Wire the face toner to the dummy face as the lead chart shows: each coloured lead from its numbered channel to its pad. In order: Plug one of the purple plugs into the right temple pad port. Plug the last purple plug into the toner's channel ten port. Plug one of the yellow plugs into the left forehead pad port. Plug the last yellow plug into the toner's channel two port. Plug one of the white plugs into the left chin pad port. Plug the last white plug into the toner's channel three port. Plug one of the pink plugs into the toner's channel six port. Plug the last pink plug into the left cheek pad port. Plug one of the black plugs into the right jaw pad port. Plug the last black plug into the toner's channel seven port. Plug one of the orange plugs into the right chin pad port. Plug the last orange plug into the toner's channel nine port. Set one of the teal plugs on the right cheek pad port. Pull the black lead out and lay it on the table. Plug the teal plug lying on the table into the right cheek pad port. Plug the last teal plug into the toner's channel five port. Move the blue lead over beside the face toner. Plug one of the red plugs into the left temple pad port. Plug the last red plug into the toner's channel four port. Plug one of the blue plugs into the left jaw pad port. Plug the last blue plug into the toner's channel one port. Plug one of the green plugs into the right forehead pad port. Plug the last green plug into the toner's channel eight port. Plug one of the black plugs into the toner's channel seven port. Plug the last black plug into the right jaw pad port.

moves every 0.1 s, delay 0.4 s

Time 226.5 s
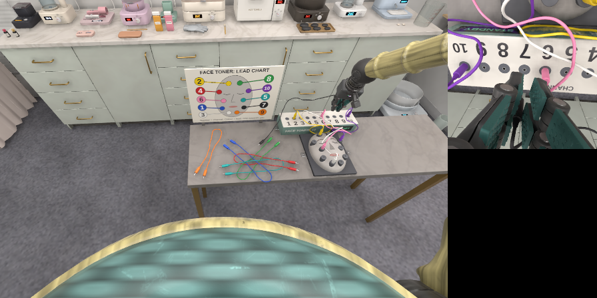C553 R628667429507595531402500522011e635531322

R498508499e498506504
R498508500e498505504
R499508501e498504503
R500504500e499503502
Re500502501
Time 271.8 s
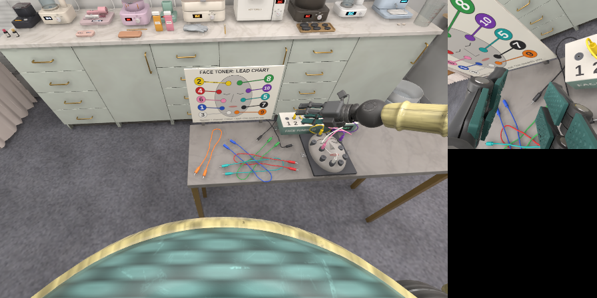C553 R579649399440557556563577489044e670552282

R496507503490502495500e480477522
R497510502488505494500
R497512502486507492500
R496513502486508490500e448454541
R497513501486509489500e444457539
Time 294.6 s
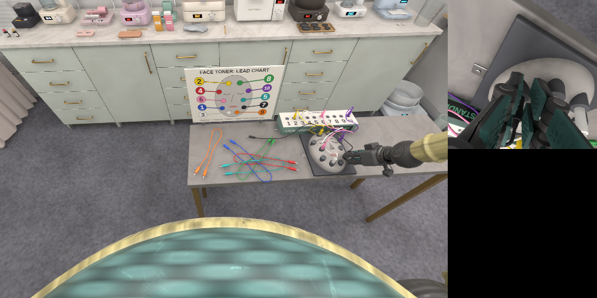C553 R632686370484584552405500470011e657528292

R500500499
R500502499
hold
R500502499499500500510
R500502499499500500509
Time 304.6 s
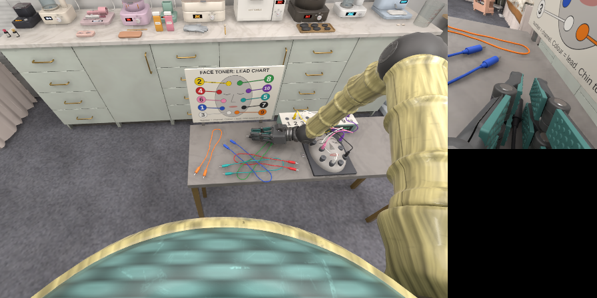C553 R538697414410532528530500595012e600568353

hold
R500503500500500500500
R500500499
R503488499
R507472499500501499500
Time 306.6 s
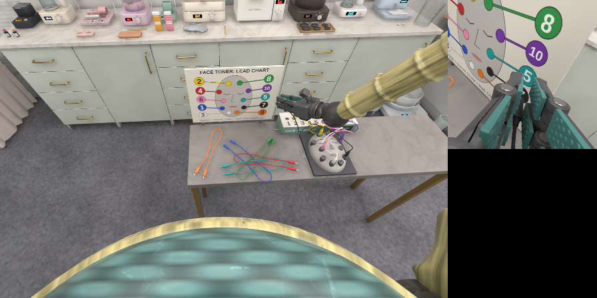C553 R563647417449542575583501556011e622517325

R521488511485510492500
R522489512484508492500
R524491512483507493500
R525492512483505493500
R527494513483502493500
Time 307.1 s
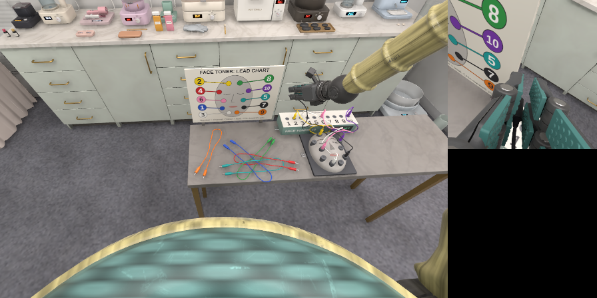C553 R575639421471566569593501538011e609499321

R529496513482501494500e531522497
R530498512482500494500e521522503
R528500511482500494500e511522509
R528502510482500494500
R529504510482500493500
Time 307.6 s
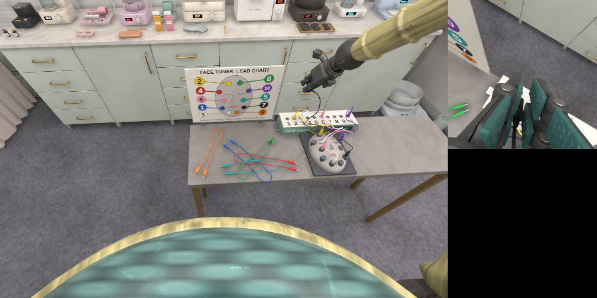C553 R589636428485588546595500530011e618503317

R529507511482500493500
R528510511483500493500
R527513511483500494500
R526515510482500493500
R525519509482500493500e483546532
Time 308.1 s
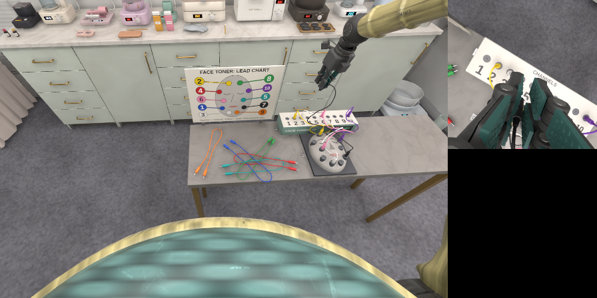C553 R604636433494598516595501530011e621513322

R527525510483500493500
R529532509485500494500
R523536507489499496500
R516536504494499497500
R507529501
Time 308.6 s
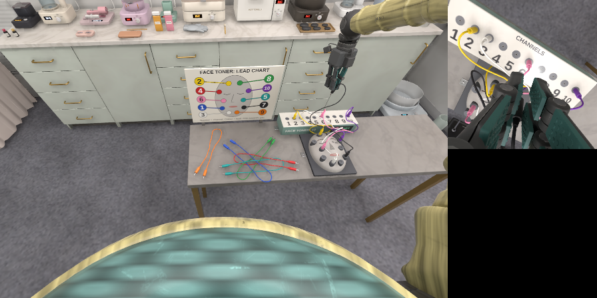C553 R621646438505598479596501530011e612538342

R501520500
R499510500
hold
hold
hold
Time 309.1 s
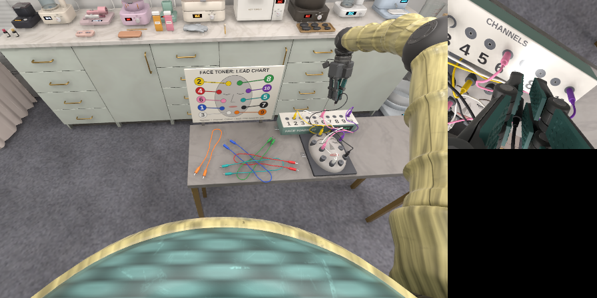C553 R628661440509594468595501530011e606558349

hold
hold
R500499499
hold
R500498499
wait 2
R499505499
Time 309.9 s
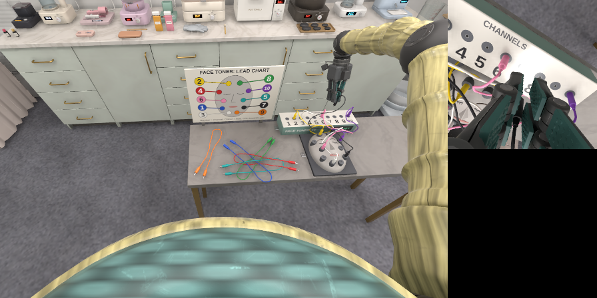C553 R628663440509595469595500530011e607560349

R498511499
R498522499
R499530499
R499529499e501524502
R500519500e502517500
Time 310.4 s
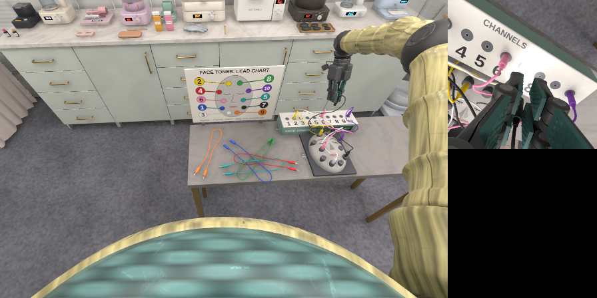C553 R628665440509595469595501530011e607561350

R500511499
R499508499
R499507500
R499508500
hold
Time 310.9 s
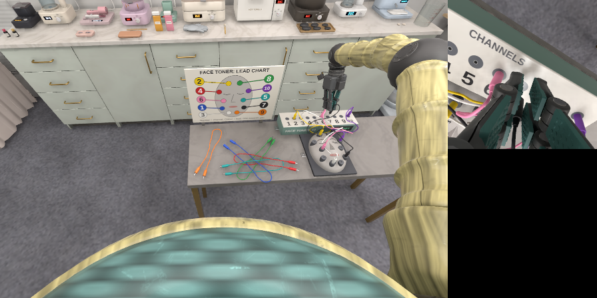C553 R628677439509594469595501530011e606570350

R500503499
hold
hold
R500506500
R500510500
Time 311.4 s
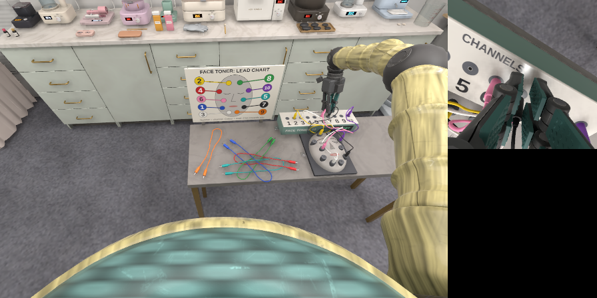C553 R628679440509594468595501530011e606573351

R501511499
R501512499
hold
R501510499501500500500
R501503499
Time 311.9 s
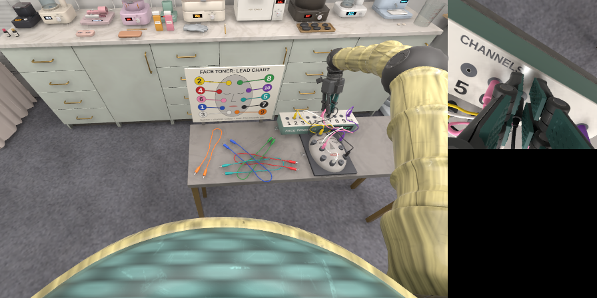C553 R628681440509594468595501530011e605575352

R501500498
hold
R501499499
hold
hold
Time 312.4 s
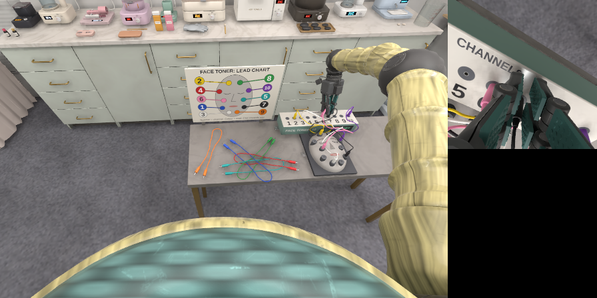C553 R628682440510594468595500530011e606574351

R501503499
R501506499
R500507498
hold
R500507499
R501507500
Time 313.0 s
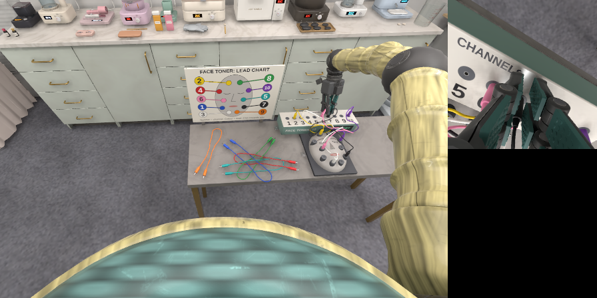C553 R628682440509595469595501530011e606575351

hold
R500507501
R500506499
R501506497
R501506497
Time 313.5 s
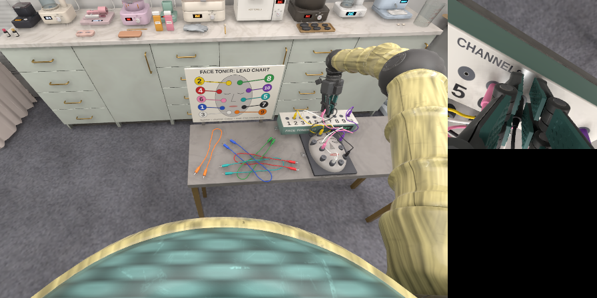C553 R628682440510594468596500530011e605576352

R500506499
R500507499
R501506498
R501503498
R501500499
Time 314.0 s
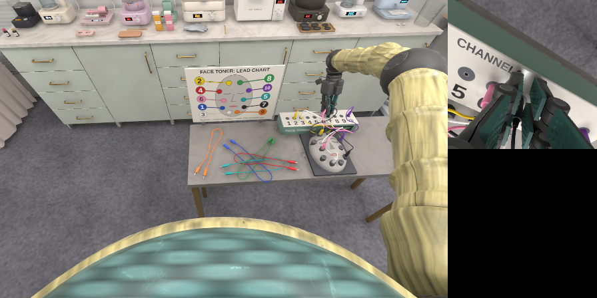C553 R628682440510594469595500530011e605575352

R500499499
R501499498
hold
hold
R501502499
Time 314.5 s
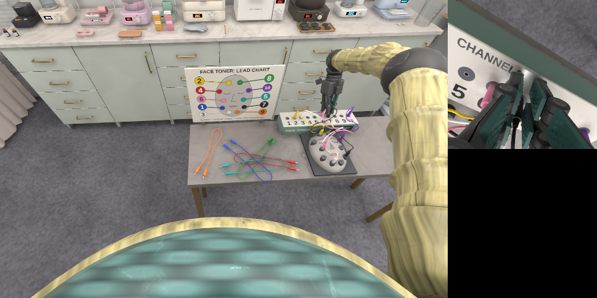C553 R628682440510594469595500530011e606575351

R501503499
R501504499
R501504499500500499510
R501504499500500500509
hold
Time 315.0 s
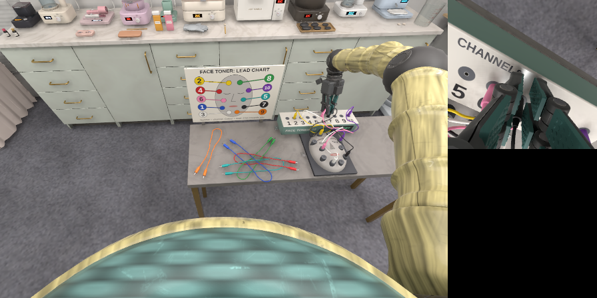C553 R628682440509595469595501530011e606575351

R499502500
R499500500
R498487503
R497471505500499500524
R491456504501497500500
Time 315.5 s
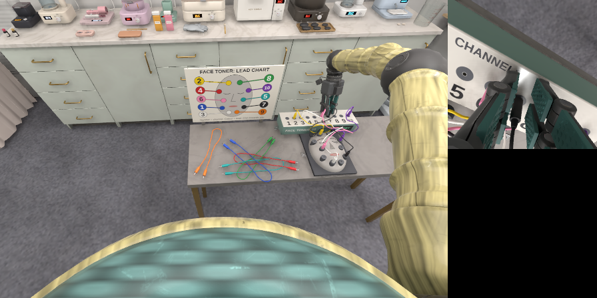C553 R628682440509595469595501530019e606575351

R485451498502495501500e506451493
R478451493504492500500
R472455489506490499500
R467462486507487498500
R466467484509486497500
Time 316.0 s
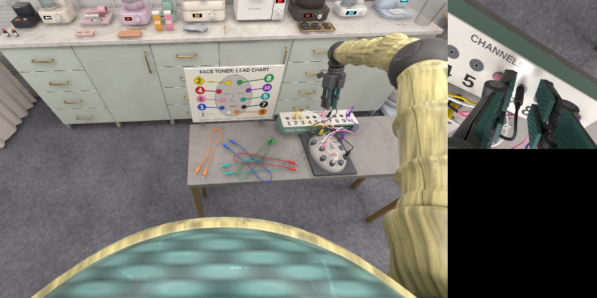C553 R625669441510595470594500533042e607561349

R465474484510485497500
R466479484511485498500e500455480
R467485484511486499500e499460480
R468487484511486500500e499465481
R468490483511485501500
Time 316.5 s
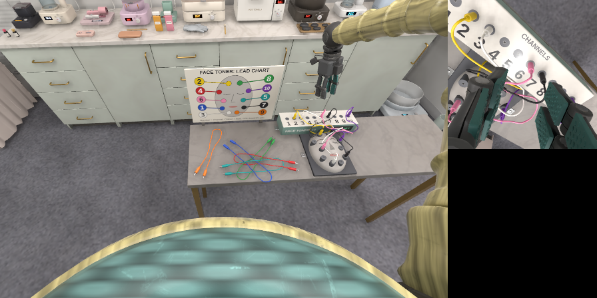C553 R609649435519597487584490553044e611529338

R466492483511485502500
R466494483510485503500
R467495483510485504500
R467497482510486505500
R467498481509486507500e500484487
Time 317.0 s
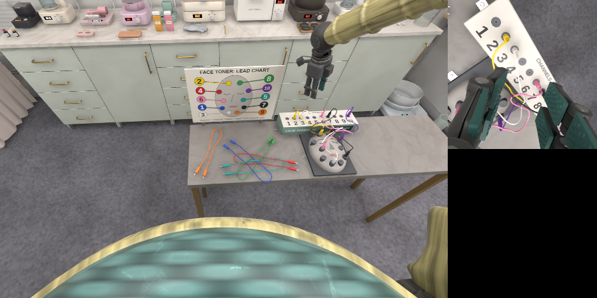C553 R593642427521597512568477569044e610512330

R467500481508485508500e502488489
R466501481508485508500e505492491
R467502481507485509500e509498492
R467504481506484510500
R468506482504484510500
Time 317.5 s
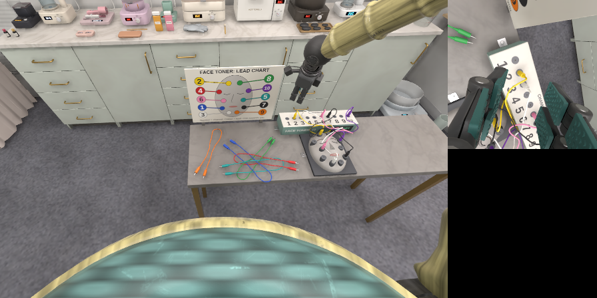C553 R575640418507593535550466580044e609501322

R469507483503485510500
R471508484502486510500e513512502
R474508485501487509500e514516503
R475507487500487508500
R477508488499487508500
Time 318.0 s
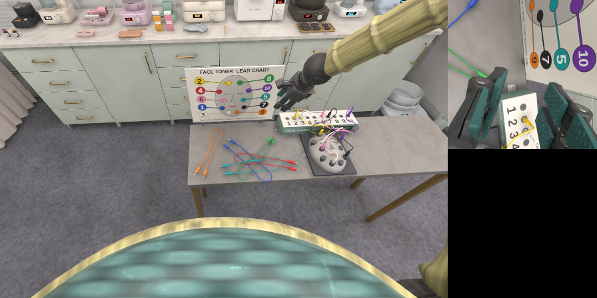C553 R554642407478587544528462588044e616502318

R478508489498488508500
R479509489498487508500
R477510488497485508500
R475510487496484508500
R476510488496484507500
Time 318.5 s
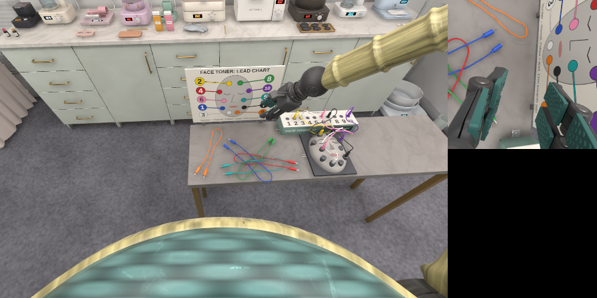C553 R541645400457582538513464593044e629515318

R476511489495484507500
R475513488494483507500
R475513489494482506500
R476513489494482504500e485531519
R475513490493483503500
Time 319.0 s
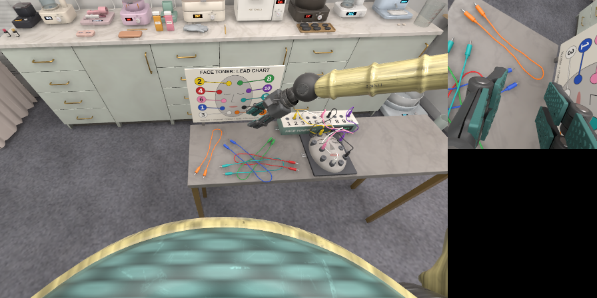C553 R526651392437576516489471595044e647556319

R474512490493483502500
R475513490493482502500
R477513491493482501500
R477514491493483500500
R475514490493483499500
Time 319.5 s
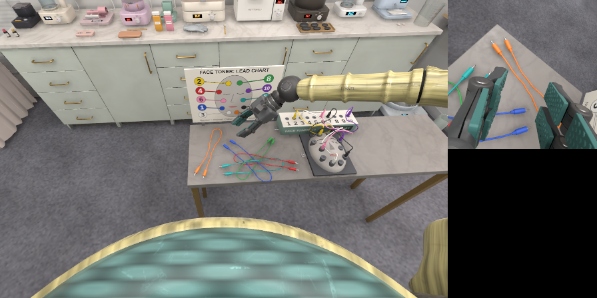C553 R513658387432571485460480589044e639572329

R474516490493483498500
R472518489493483497500
R469521488494483497500
R466525486494483497500e445516524
R464529484494485497500e443520521
